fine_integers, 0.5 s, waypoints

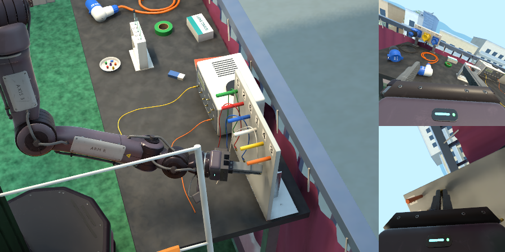R 482 -613 1009, 76 -65 -3, 21 28 -94, 5. L 377 397 997, 96 -26 -7, -23 -93 29, 110. Base. Camera -139 -1261 2186, 36 55 -75, 83 -56 -2
48244,-61306,100904,-4602,17522,-14481,491,37718,39680,99651,20583,268,18406,11000,0,0,0

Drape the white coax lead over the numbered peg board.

48745,-59609,94340,-1592,17910,-13377,0,37776,39630,99650,20572,265,18418,11000,-40,-42,-3
